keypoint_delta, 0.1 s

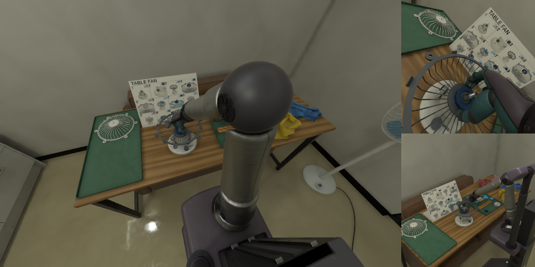R -114 567 475, 0 100 -1, -60 1 80, 62, tips 15 8 124, 24 86 126, 6 86 126, -10 40 66, -21 39 60. Base. Camera 707, 0 79 62, 100 0 0

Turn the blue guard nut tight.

R499500501517499517482499481t500500500i500500500m500500500r500500499l501500500 B500500500
